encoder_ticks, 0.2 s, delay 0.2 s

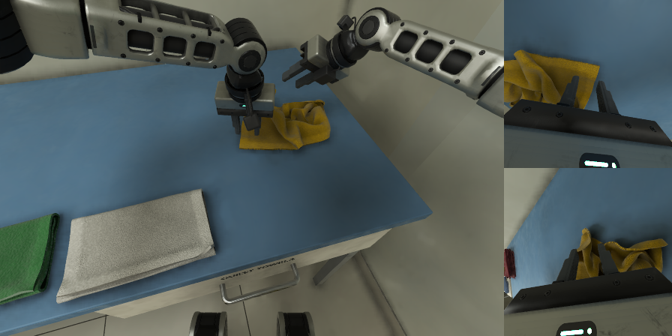R joints 79 32 -81 66 100 -47 -160, 648 -104 907, 42 58 -70, 22 -81 -54, 37. L joints 100 10 -113 80 92 -66 65, 517 11 859, 21 -2 -98, 8 100 0, 34. Torso joints 357. Base. Head 0 52. Camera 115 0 1223, 62 0 -79, 0 -100 0
2943,2413,1131,2794,3190,1508,223,37,3182,2163,761,2958,3098,1302,2791,34,357,0,0,2048,2049,2639

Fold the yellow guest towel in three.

2924,2374,1135,2746,3186,1520,202,28,3162,2166,753,2949,3083,1317,2786,34,357,0,0,2048,2049,2639
